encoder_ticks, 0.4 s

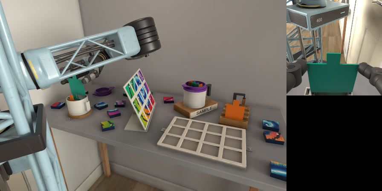R joints 85 81 76 93 -17 115 -24, 433 -278 169, -58 77 -28, 80 60 -1, 83, tips 0 -56 176, 30 97 175, 0 50 178, -30 105 172. Torso joints 445. Base. Camera -460 -209 420, 84 -38 -39, -43 -90 -5
3019,2966,2912,3105,1854,3352,1772,83,0,-56,176,30,97,175,0,50,178,-30,105,172,445,0,0,2048

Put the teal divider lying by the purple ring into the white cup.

3013,2973,2902,3100,1862,3361,1774,68,0,-51,176,30,97,175,0,41,177,-30,105,172,445,0,0,2048
